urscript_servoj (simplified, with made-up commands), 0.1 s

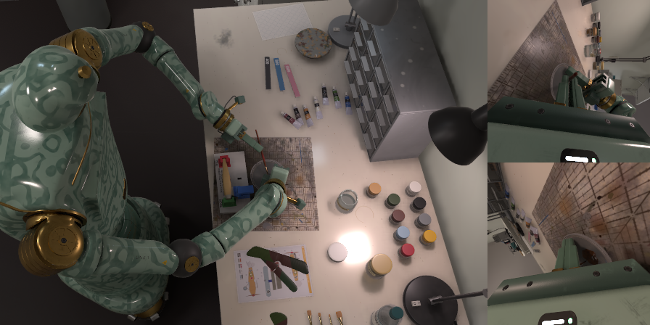R joints 58 2 -58 49 86 -50 -123, 612 79 17, 27 69 -67, -24 -62 -74, 0. L joints 37 49 -61 108 9 -30 126, 542 149 64, 76 -48 -44, 12 -56 82, 4. Torso joints 286. Base. Camera 422 -522 1354, 5 43 -90, 100 -6 3
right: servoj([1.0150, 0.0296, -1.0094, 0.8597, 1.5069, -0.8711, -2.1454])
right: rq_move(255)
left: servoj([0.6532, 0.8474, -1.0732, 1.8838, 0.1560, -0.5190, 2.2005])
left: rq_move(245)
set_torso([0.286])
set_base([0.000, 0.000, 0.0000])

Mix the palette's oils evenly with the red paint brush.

right: servoj([1.0151, 0.0142, -1.0107, 0.8232, 1.5104, -0.8716, -2.1643])
left: servoj([0.6660, 0.8471, -1.0872, 1.8779, 0.1677, -0.5203, 2.1965])
left: rq_move(255)
set_base([0.000, 0.000, 0.0001])
